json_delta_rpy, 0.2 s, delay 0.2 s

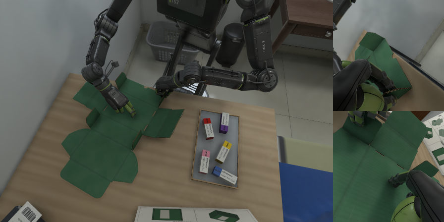R 499 -96 15, 3 3 -100, 14 99 3, 96, tips 15 -12 122, 24 106 124, 6 106 125, -10 40 66, -21 39 60. L 359 47 50, 21 0 -98, -2 100 -1, 0, tips 15 -38 124, 23 -53 125, 6 -52 125, -10 -40 65, -21 -39 59. Base. Camera 778 271 798, -41 -20 -89, -48 88 2

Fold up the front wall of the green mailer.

{"right": {"grip": 0.93}, "left": {"position": {"x": 3.0, "y": -2.2, "z": 2.4}, "rotation": {"roll": -0.1, "pitch": 0.6, "yaw": 0.0}, "middle": {"middle_x": -0.6, "middle_y": 1.4, "middle_z": 0.2}, "ring": {"ring_x": 0.0, "ring_y": 0.1, "ring_z": -1.3}, "little": {"little_x": -0.1, "little_y": -1.0, "little_z": -1.7}}}
